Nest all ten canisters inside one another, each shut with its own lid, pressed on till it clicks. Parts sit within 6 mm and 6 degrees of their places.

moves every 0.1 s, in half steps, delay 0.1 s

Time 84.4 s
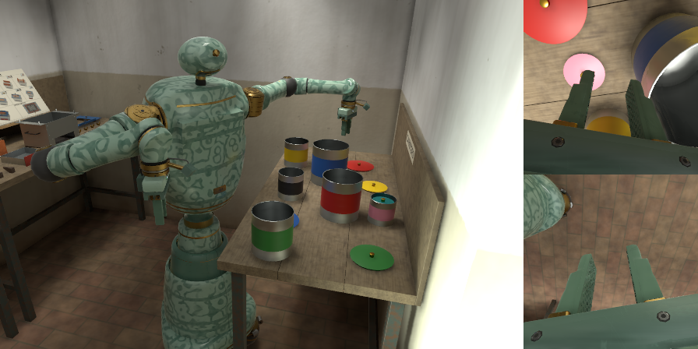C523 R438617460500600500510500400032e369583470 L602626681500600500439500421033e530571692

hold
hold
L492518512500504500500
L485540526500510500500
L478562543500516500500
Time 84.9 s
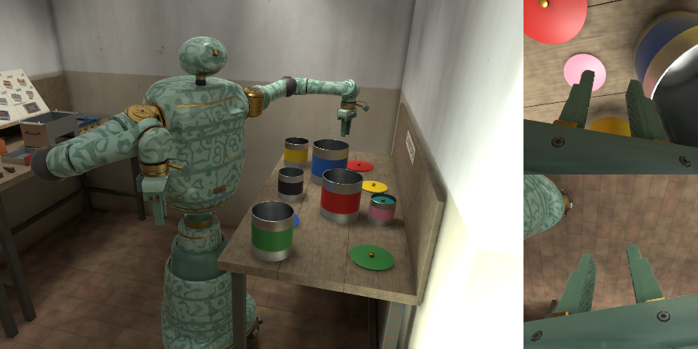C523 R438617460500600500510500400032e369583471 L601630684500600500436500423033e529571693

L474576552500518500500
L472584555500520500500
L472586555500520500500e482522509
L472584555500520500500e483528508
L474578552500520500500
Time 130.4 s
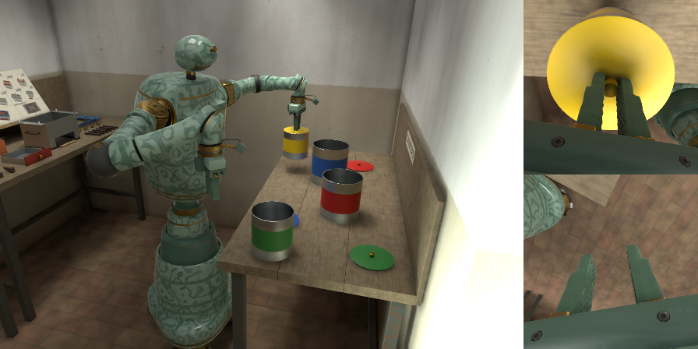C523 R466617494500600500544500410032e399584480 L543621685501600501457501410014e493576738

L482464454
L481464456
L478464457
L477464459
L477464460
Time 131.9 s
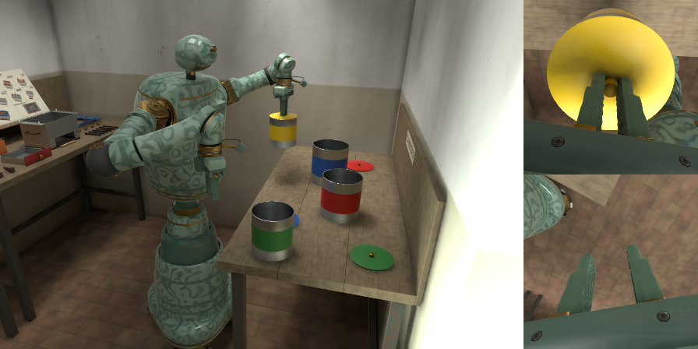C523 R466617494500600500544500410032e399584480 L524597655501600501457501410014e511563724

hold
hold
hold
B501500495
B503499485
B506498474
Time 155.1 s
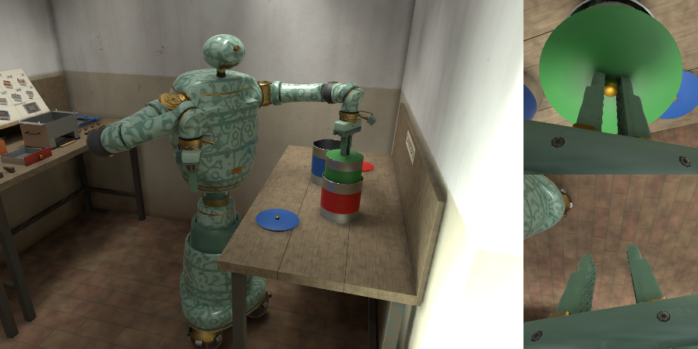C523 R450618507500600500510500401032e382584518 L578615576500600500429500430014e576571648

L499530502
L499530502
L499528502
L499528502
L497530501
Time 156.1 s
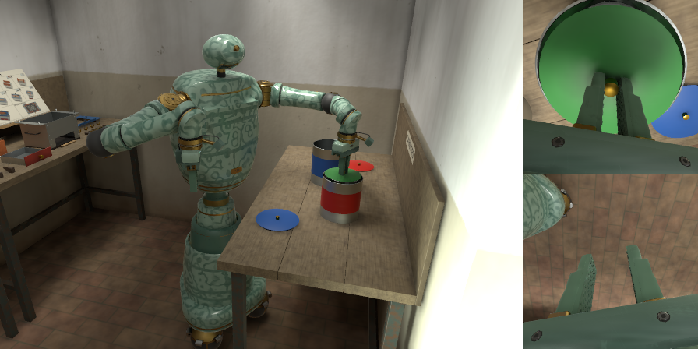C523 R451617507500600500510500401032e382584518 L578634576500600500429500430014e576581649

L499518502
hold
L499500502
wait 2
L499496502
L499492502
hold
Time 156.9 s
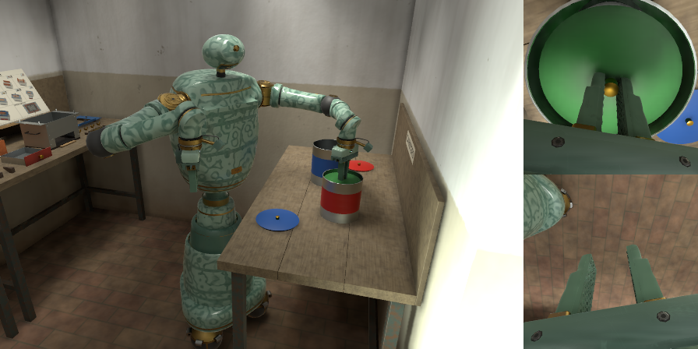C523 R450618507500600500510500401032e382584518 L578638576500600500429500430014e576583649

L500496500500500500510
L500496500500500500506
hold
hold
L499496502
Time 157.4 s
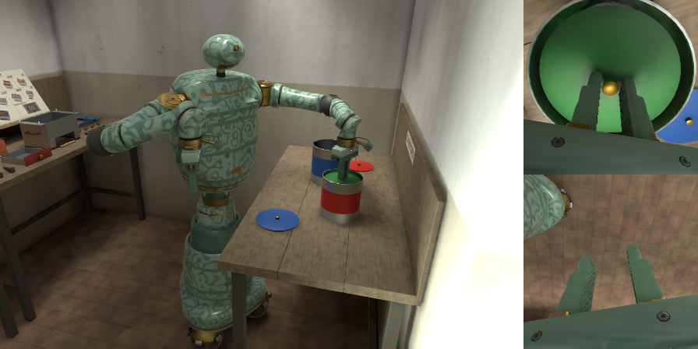C523 R450617508500600500510500401032e382584518 L578637576500600500429500430020e576583649

L499480502
L501460503500500500513
L511450514
L524452529
L542468551
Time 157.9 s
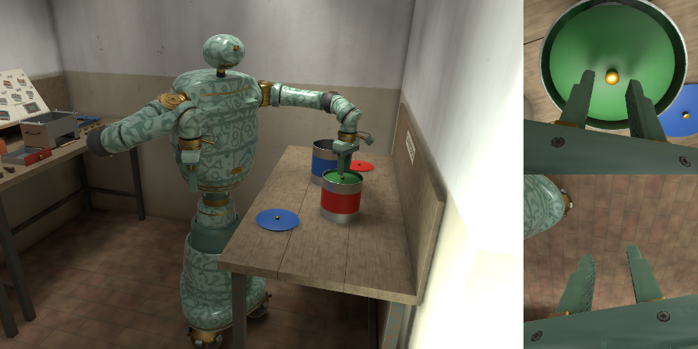C523 R450618507500600500510500401032e382584518 L579631577500600500429500430033e576579650

L558486569
L566494582e513508570
L566498586
L560506588
L560512590
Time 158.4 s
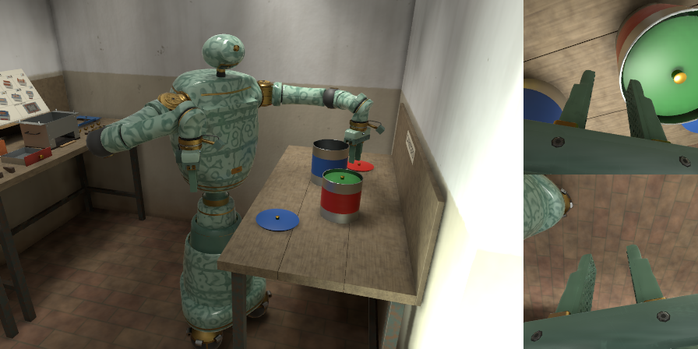C523 R450617508500600500510500401032e382584518 L595626597500600500429500430033e580579670

L556520588
L553528589
L549532589
L546534590501500498500
L544534594
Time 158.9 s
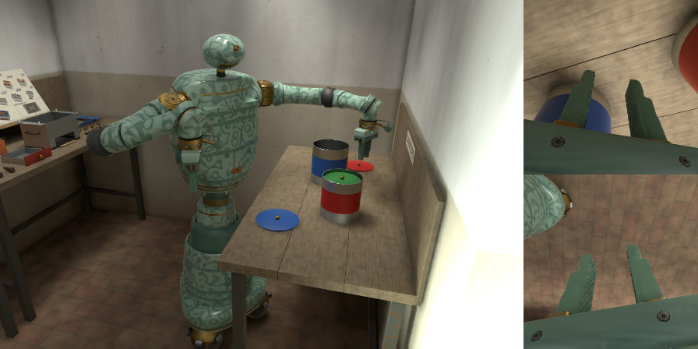C523 R450617508500600500510500401032e382584518 L610633621500600500429500430033e579582688

L542534595
L537534595
L535534596
L532532597
L529534599
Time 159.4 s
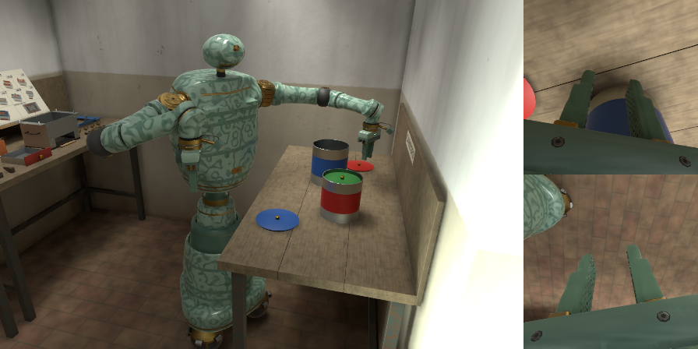C523 R450617508500600500510500401032e382584518 L620643646500600500429500430033e574584703

L524534600
L522534599
L520532600
L517532601
L512532601502500501500
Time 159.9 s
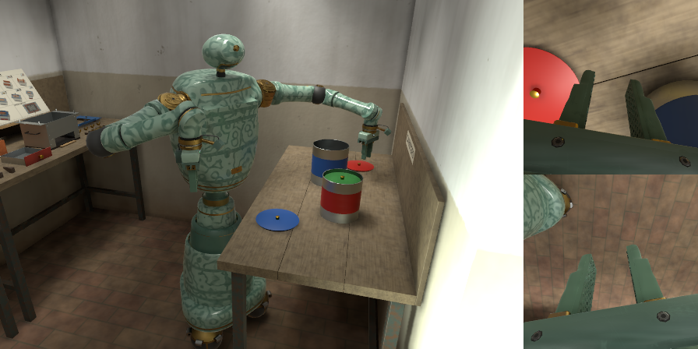C523 R450617508500600500510500401032e382584518 L627652672500600500429500430033e568583715

L511534600
L509534599
L506530596
L502524580501500498500
L500518557
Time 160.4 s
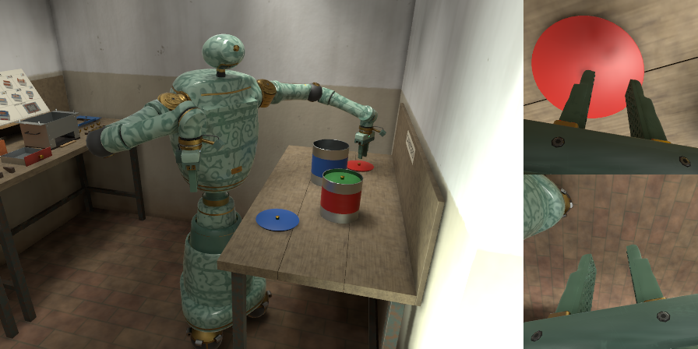C523 R450617508500600500510500401032e382584518 L629661698500600500429500430033e564582721

L499508530
L500502509
hold
hold
hold
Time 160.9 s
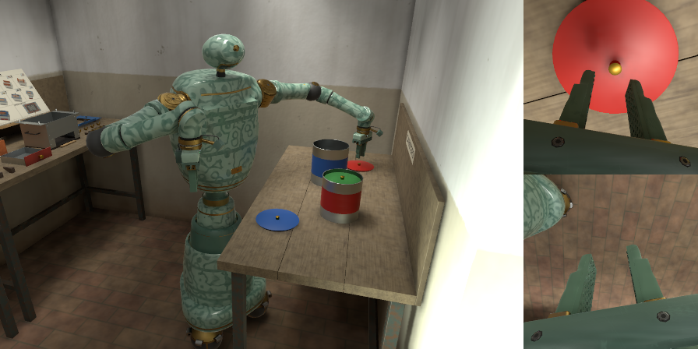C523 R450617508500600500510500401032e382584518 L629663703500600500429501430033e564582721

hold
L497516496
L496534494499500502500
L498542495
L499540497
L498532499
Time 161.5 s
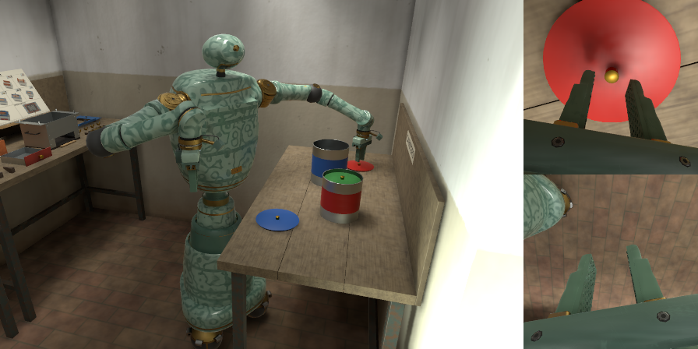C523 R450617508500600500510500401032e382584518 L629669702499600500429500430033e565584719

L498522499
L500510500
hold
hold
L500500500500500500467
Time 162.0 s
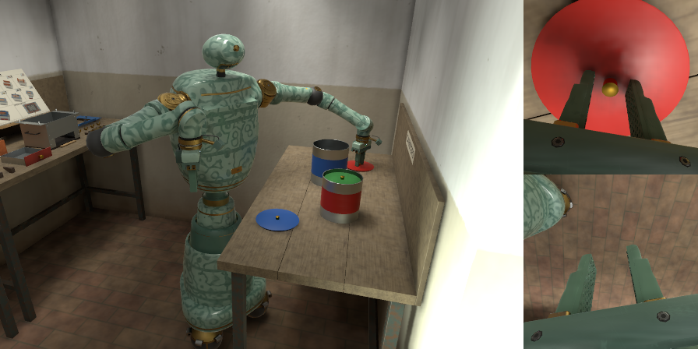C523 R450617508500600500510500401032e382584518 L629674702499600500429500430033e566587718

hold
hold
hold
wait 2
L495474496
L493446488499500497500
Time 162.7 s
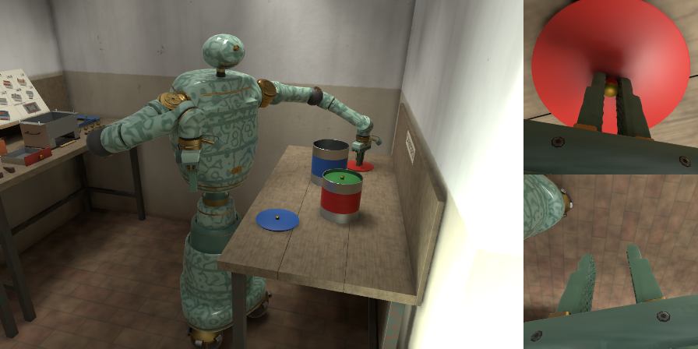C523 R450617508500600500510500401032e382584518 L629674702499600500429500430013e566587717

L489420477
L481406465
L478400457
L477400454
L477400454
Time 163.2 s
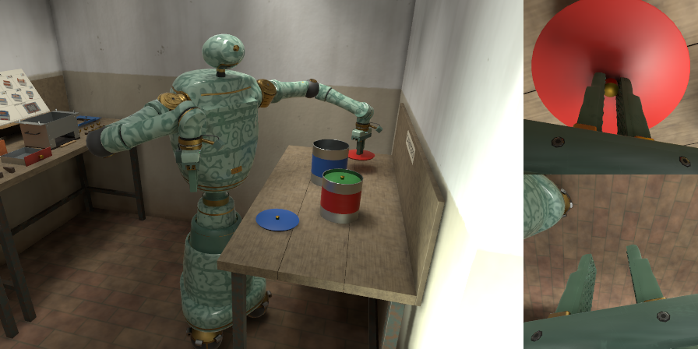C523 R450617508500600500510500401032e382584518 L625654695501600500429501430013e562578724

L477400454
L476402451
L474408446
L470434433
L463462419
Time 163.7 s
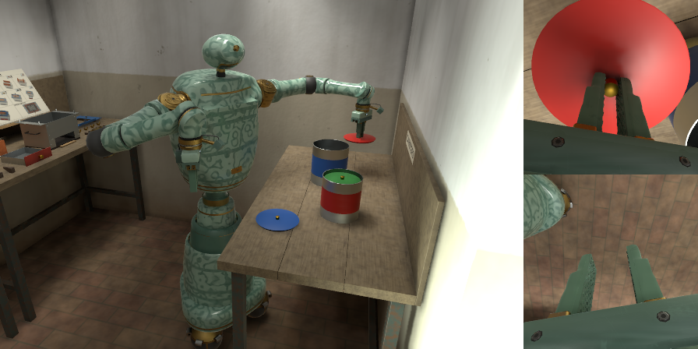C523 R450617508500600500510500401032e382584518 L619628682501600500429501430013e560574726

L457482407
L454494401
L451500397e530516459
L451500397e531514453
L453498398e533514445
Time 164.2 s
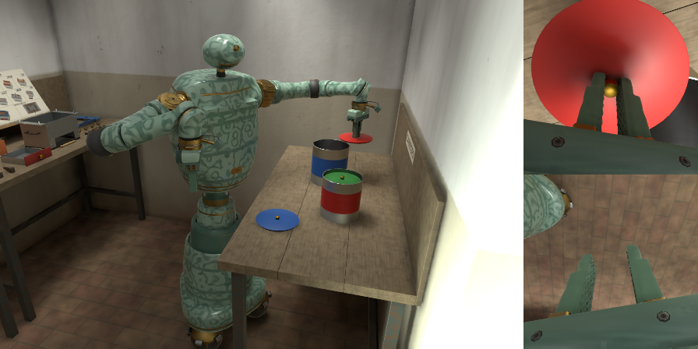C523 R450617508500600500510500401032e382584518 L607623655501600500429501430014e569579715

L453500398e533512438
L451500397e532512431
L453498398
L453498398497500501500
L452500400
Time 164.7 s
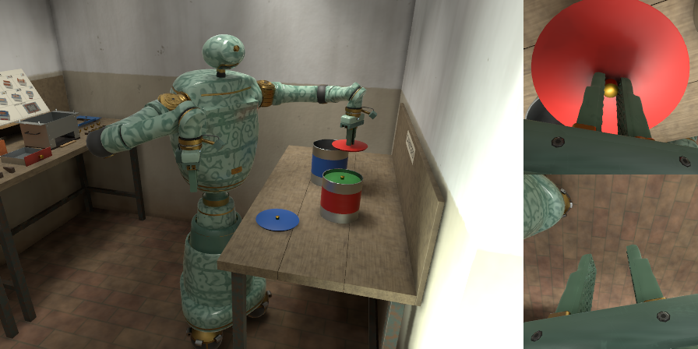C523 R450617508500600500510500401032e382584518 L595623631501600501428501430014e576581700

L450502399
L450502399
L453504398
L453506398
L452506400
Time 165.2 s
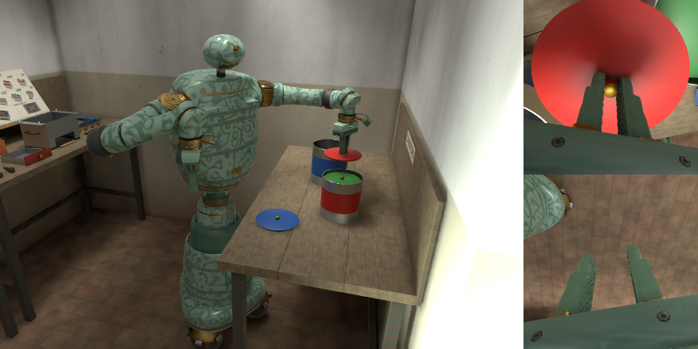C523 R450617508500600500510500401032e382584518 L581624602500600500429500430014e580582670

L452508400e487510401
L454508401
L454508405
L463506423
L473504443
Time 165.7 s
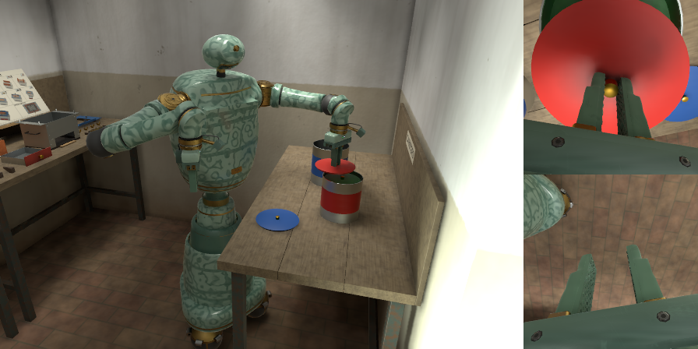C523 R450617507500600500510500401032e382584518 L569626576500600501428501430014e575583645

L487502472
L495500491
hold
hold
L521500512499500502500
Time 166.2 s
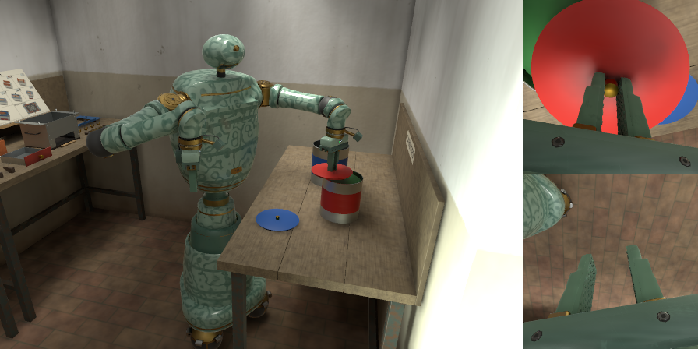C523 R450617508500600500510500401032e382584518 L566626570500600500429500430014e573583641

L541502521
L555508528
L553516527e507520523
L537522520
L516524508
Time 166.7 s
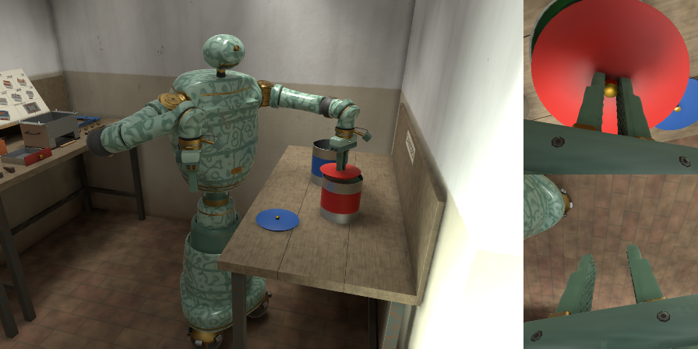C523 R450617508500600500510500401032e382584518 L576628575499600499429499430014e575585647

L505522503
L502520501
L499520502
L499520502
L499524502
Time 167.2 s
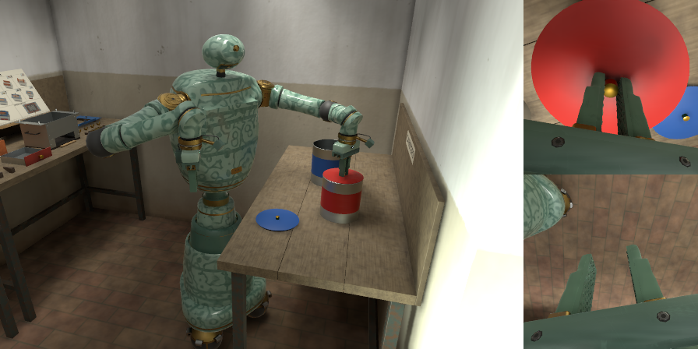C523 R450617508500600500510500401032e382584518 L578634576500600499428499430014e575589648

L499530502
L499530502
L501530503
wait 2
L497498505
L496468509500500500500
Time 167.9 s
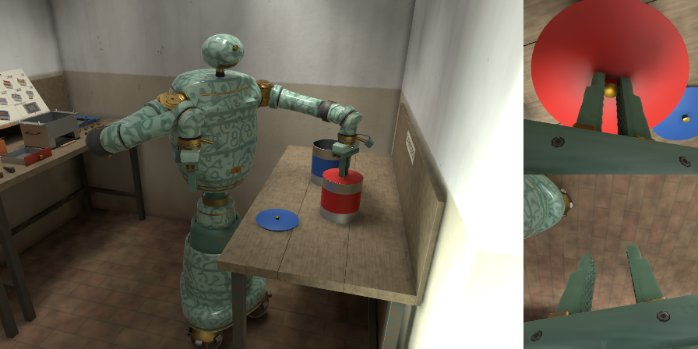C523 R450617508500600500510500401032e382584518 L578634576500600499429499430014e575590648

L492446512
L487436514
L483438517
L486444520
L486450520
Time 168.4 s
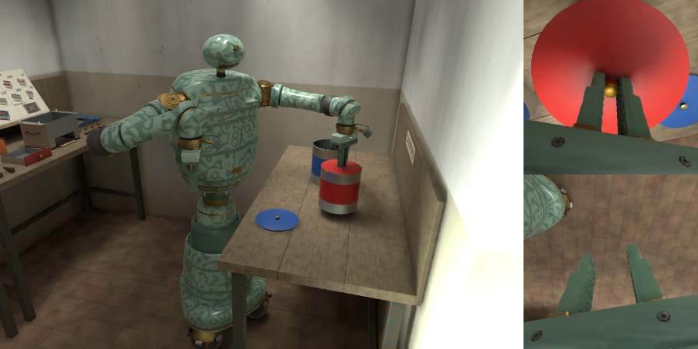C523 R450617508500600500510500401032e382584518 L576624579500600499429500430014e576583651

L485452522
L483450523
L483450523
L484450521e503478517
L484450521e503478517
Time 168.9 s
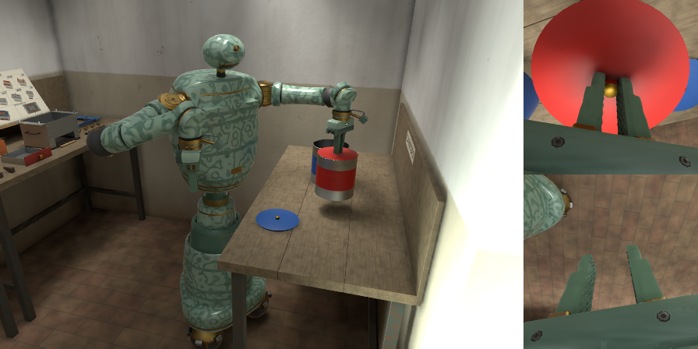C523 R450617507500600500510500401032e382584518 L573613585500600500429500430014e578574656

L484450521e502470519
L483450523e501466521
L483450523e501466522
L483452523e500468520
L484450521e498464519
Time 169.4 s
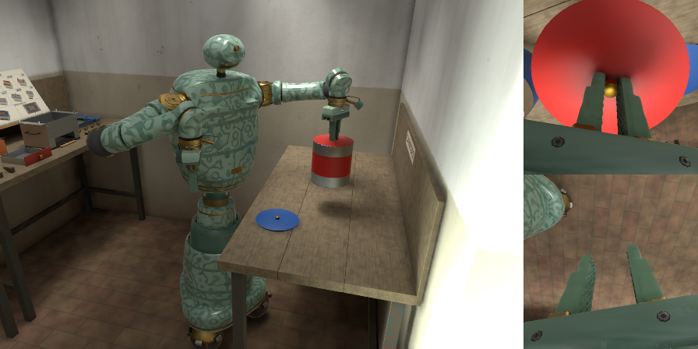C523 R450617508500600500510500401032e382584518 L568601591500600499429500430014e579566661

L484450521498500499500e498468519
L483450523e498470519
L483452523e493466519
L484452521e494464522
L484452521e492462521
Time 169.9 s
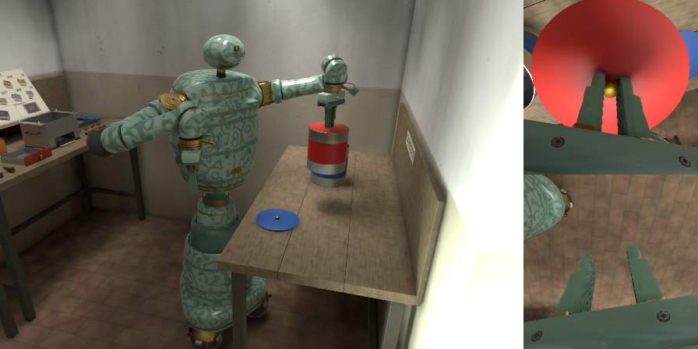C523 R451617508500600500510500401032e382584518 L565591596500600499429500430014e578559664

L484454521e491460520
L487458518e491464520
L492472512e493476514
Le497488507
L497494501
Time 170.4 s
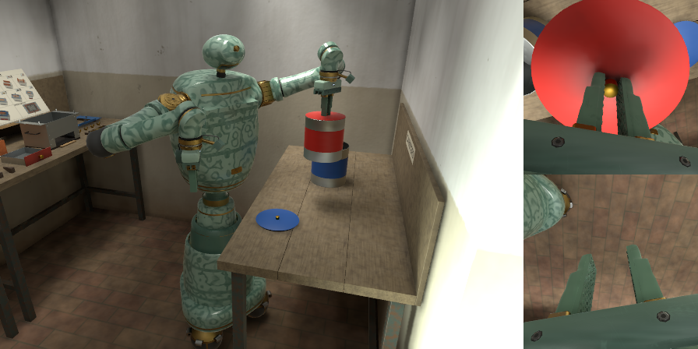C523 R450617508500600500510500401032e382584518 L561582601500600499429499430014e576551669

hold
hold
hold
hold
B500501504
B499505514
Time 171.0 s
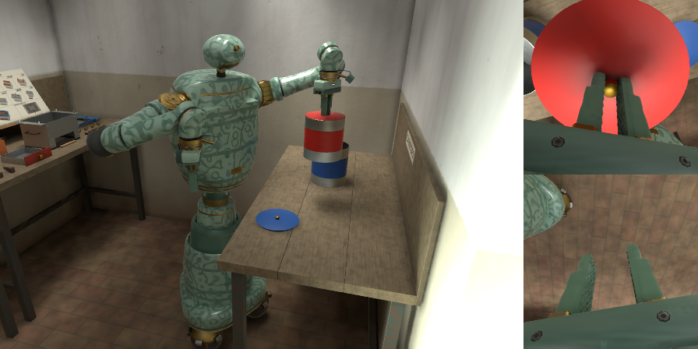C523 R451617508500600500510500401032e382584518 L561582601500600499429499430014e576550669

B497511528
B495517542
B494522555
B493526565
B492528571
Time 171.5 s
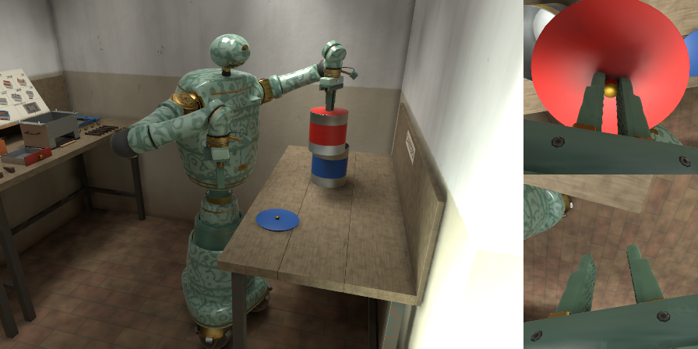C523 R474618516500600500524500403032e400584517 L570582625500600499439499420014e575551690

B491529573
B491529573
B491528570
B493525564
B494521554
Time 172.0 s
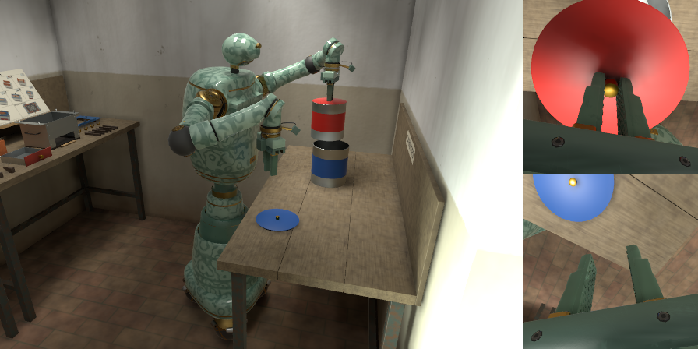C523 R512617542500600500549500413032e441584523 L577583672501600499462499407014e564550736

B496516541
B497510527
B499505512
hold
hold
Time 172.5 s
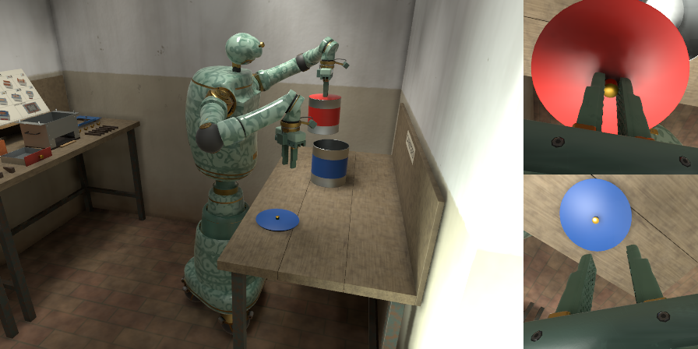C523 R525617555500600500558500419032e461584530 L575582692501600499473499404014e554550757

hold
hold
L501494478
L505494452
L508496426
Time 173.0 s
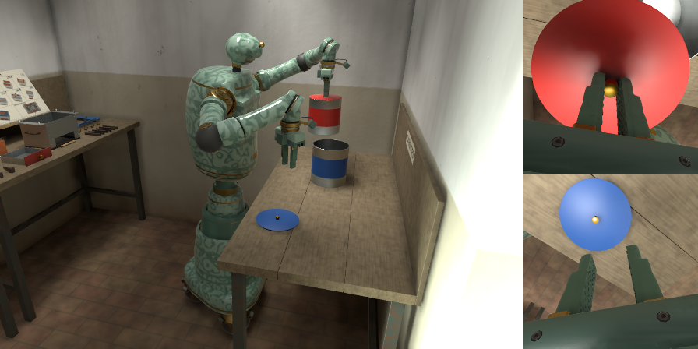C523 R525617555500600500558500418032e461584530 L576582688501600499473499404014e555550756

L509496416
L510496412499500502500
L510496412e518502414
L510502418e515506416
L507508428
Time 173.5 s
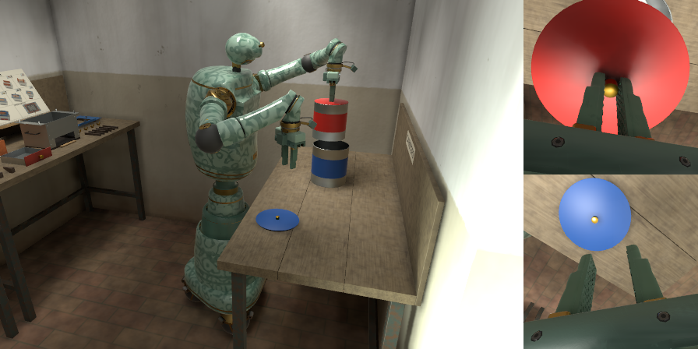C523 R525617555500600500558500418032e461584530 L580584664500600499473499404014e561549732

L504514453
L501518478
L500520496
L497520501
L497520501
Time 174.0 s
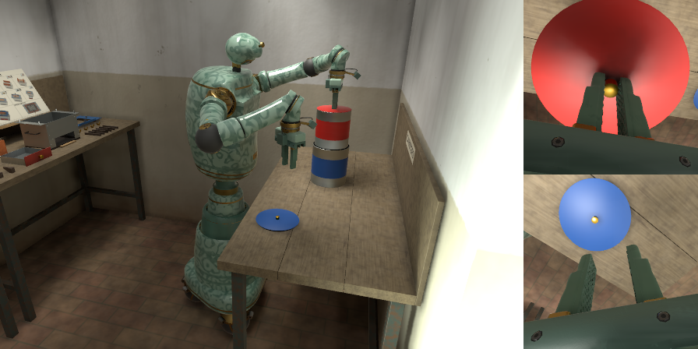C523 R525617555500600500558500418032e461584530 L581589657500600499473499404014e563552726

L497522501
L497522501
L497524501
L497526501502500501500
L497528501
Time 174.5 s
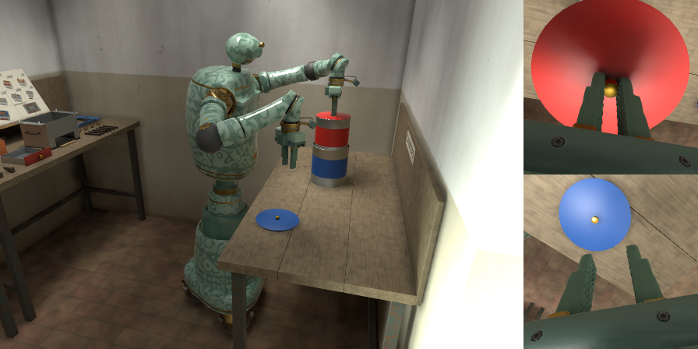C523 R525617555500600500558500418032e461584530 L580598657500600499473499404014e564559727

L497530501
L499530502e505530503
L497528501
L497528501
L497528501
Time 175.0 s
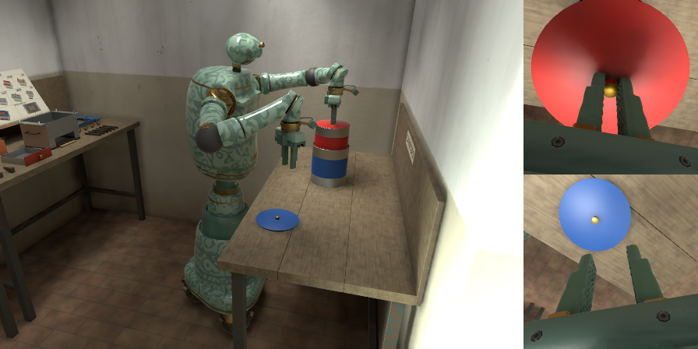C523 R525618555500600500558500418032e461584530 L580608657500600499473499404014e566566727

L497530501
L497530501
L497528501
L499528502
L499528502
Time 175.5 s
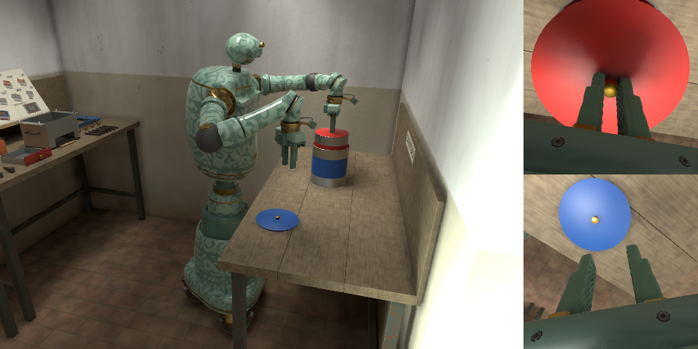C523 R525618555500600500558500418032e461584530 L580616657500600499472499404014e566571728

L497530501
L497528501
L497530501
L497528501
L496528503e498530499
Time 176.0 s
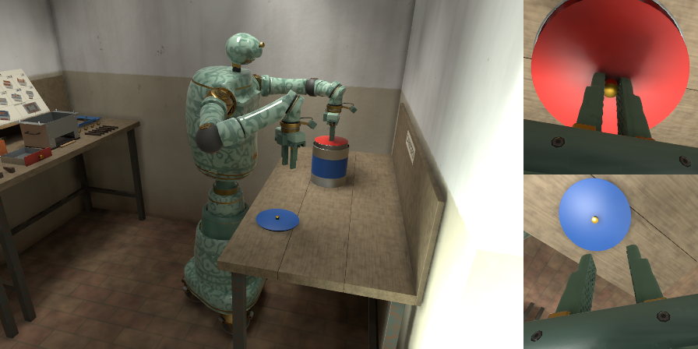C523 R525618555500600500558500418032e461584530 L580627657500600499472499404014e566579728

L497528501e498530499
L497524501e498522499
L499518502e500512500
L497506501e500504500
L497498501
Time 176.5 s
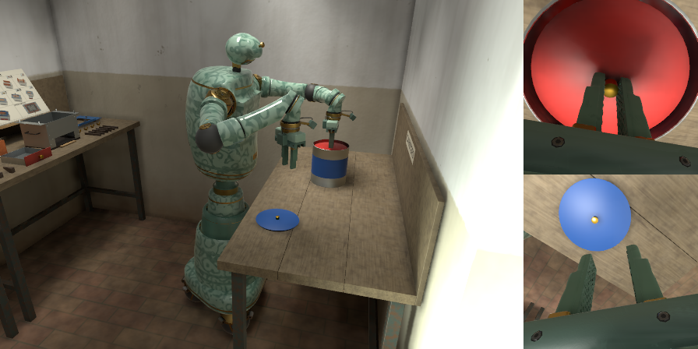C523 R525618555500600500558500418032e461584530 L580634657500600500473500404014e566584728

hold
hold
R494524504 L499494502
R489550508 L500490500
R483576512
R480592515 L500496496501500498510
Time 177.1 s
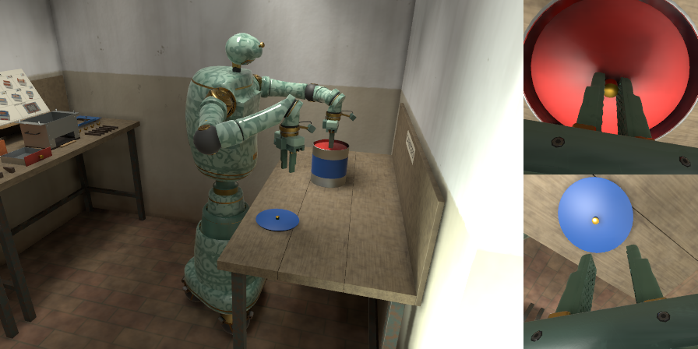C523 R524623556500600500558500418032e459586530 L580634657500600500473499404014e566584728

R479602517 L499498497501500498506
R479604517 L498498499500500500500
R481602517 L499500502
R481598517
R482580514
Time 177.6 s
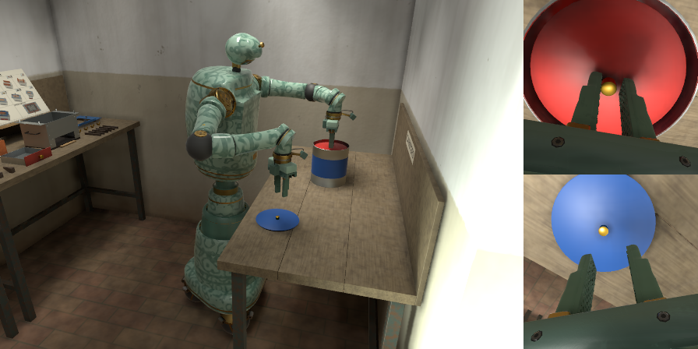C523 R519650560500600500558500418032e453591531 L581633656500600499473499404020e566584728

R487556509 L500496500
R493530506 L499478502
L497456505501500498513
L497446521
L494448541
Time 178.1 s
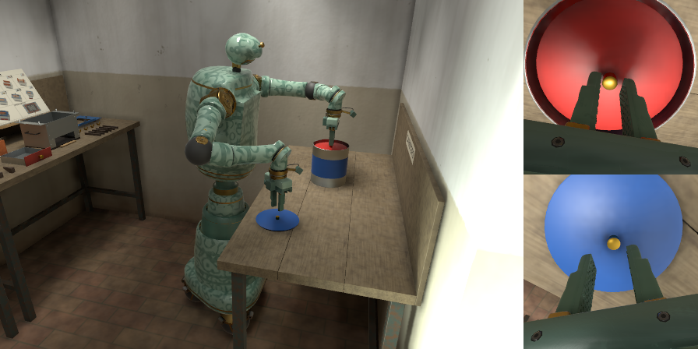C523 R516663562500600500558500419032e451595532 L580629657500600500473500404032e566581728

L491466571
L490482597
L488490609
L487492613e468502602
L485492612e460506600
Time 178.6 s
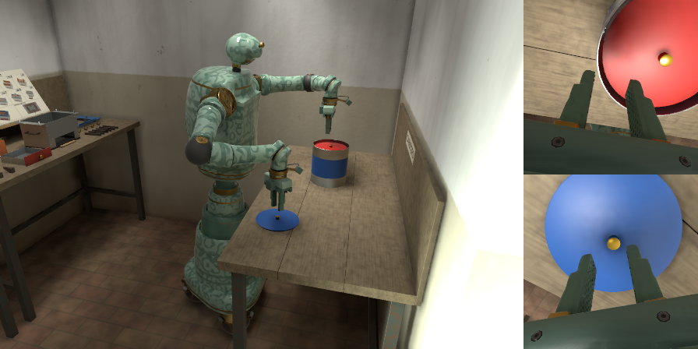C523 R516663562500600500558500419032e451595532 L579621676501600499473500404033e563575747

L487494613
L488494611
L488494611
L488494611
L487494613
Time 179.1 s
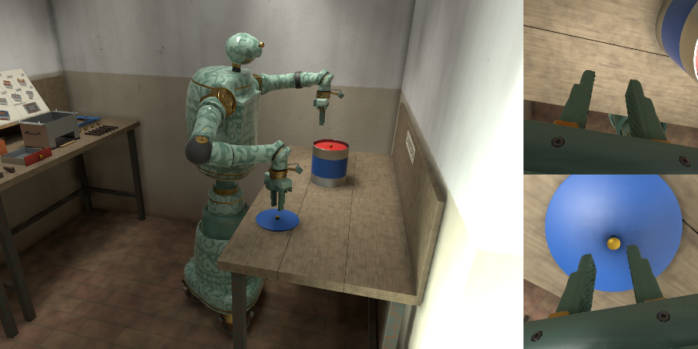C523 R516663562500600500558500418032e451595532 L575619706501600499473499404033e549575773

L488494611
L488494607
L488496587
L493496563
L497498534
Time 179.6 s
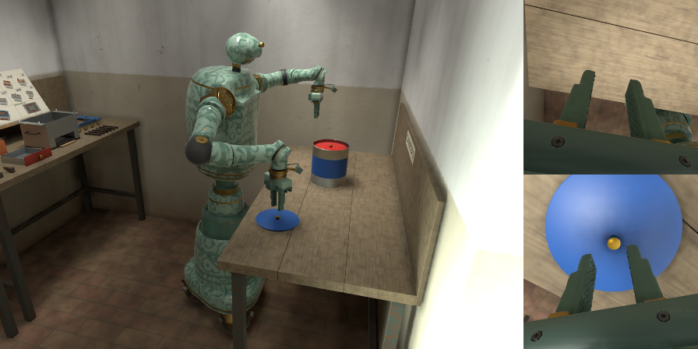C523 R516663562500600500558500418032e451595532 L572617733501600499473499404033e530575791

hold
L499500502502500501500
hold
hold
R501516498
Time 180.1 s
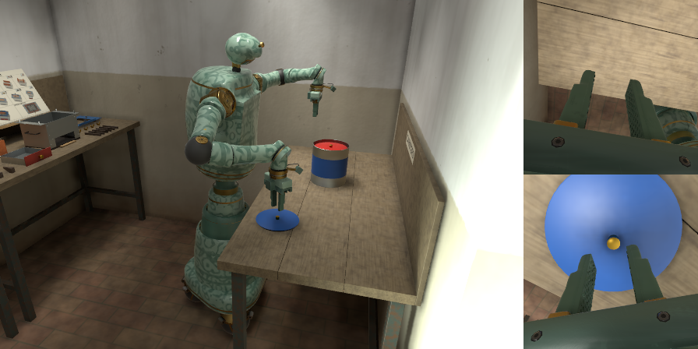C523 R516663562500600500558500418032e451595532 L572617737500600500472500404033e527575793

R503534495
R502542496
R501542498
R500532500
R500522500
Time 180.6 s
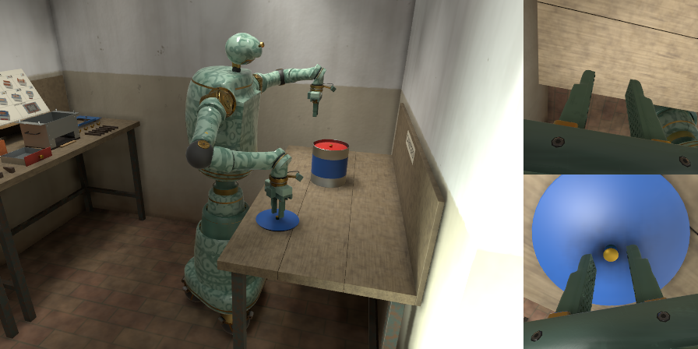C523 R517672561500600500558500418032e452600534 L572617737500600500472500404033e527575793

R500510500
hold
hold
R500498500498500499467
hold
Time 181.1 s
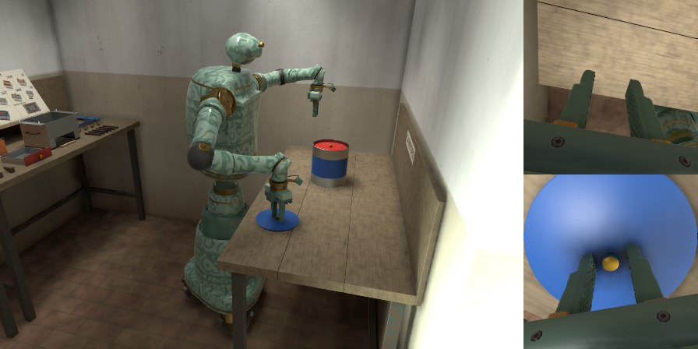C523 R517674561500600500558500419032e452601534 L572617737500600500472500404033e527575793

hold
hold
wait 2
R506476511503500499500
R512452526
R522436548
